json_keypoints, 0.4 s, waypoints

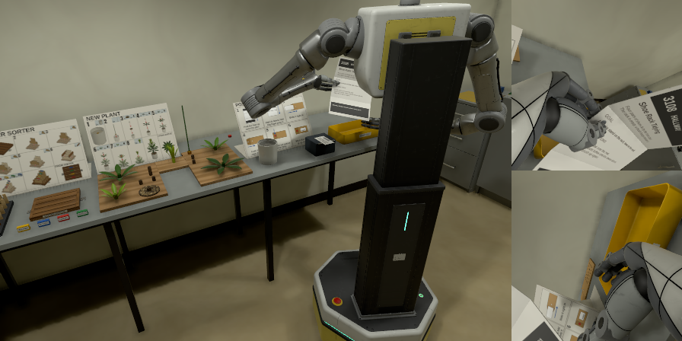R 511 -76 914, 17 97 18, 91 -9 -41, 87, tips 10 -1 134, 25 102 135, 6 103 135, -11 103 132. L 549 84 1102, -2 -98 -21, -93 -6 36, 0, tips 19 -50 131, 25 -62 132, 6 -60 129, -11 -77 131. Base. Camera -1135 553 1530, 88 -2 -47, -5 -100 -5
{"right": {"points": [490.5, -192.1, 892.0, 462.6, -71.4, 935.8, 560.0, -80.6, 892.4], "thumb": [10.2, -0.5, 133.7], "index": [24.8, 102.4, 135.3], "middle": [6.4, 102.9, 135.2], "ring": [-11.4, 103.2, 131.7]}, "left": {"points": [551.3, 201.5, 1127.5, 539.4, 83.7, 1105.6, 558.1, 84.8, 1098.4], "thumb": [18.8, -50.3, 131.0], "index": [24.8, -61.8, 132.5], "middle": [6.2, -60.1, 129.2], "ring": [-11.2, -76.6, 131.3]}, "base": [0.0, 0.0, 0.000]}

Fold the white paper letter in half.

{"right": {"points": [477.1, -164.1, 914.5, 449.2, -43.7, 959.2, 546.6, -52.6, 915.3], "thumb": [10.0, -0.9, 133.7], "index": [24.9, 102.3, 135.3], "middle": [6.4, 102.3, 135.2], "ring": [-11.4, 103.1, 131.7]}, "left": {"points": [551.1, 201.9, 1127.7, 539.2, 84.1, 1105.7, 557.9, 85.3, 1098.5], "thumb": [24.5, -78.6, 114.4], "index": [22.3, -46.8, 125.3], "middle": [5.6, -48.2, 121.6], "ring": [-11.3, -76.5, 131.3]}}
